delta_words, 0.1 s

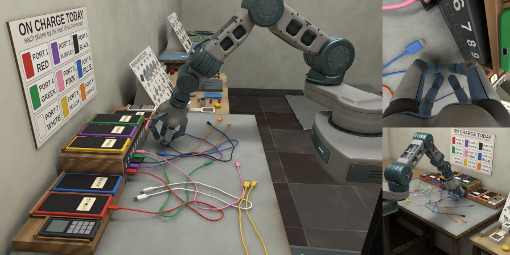R -97 504 998, -34 90 28, -6 -31 95, 22, tips 0 -22 157, 20 0 157, 0 20 157, -20 0 157. Base. Camera 530, 0 42 91, 100 0 0

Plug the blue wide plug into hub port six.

R right 0 open 10t500496501i506500501m500506501r495500501 B500500500
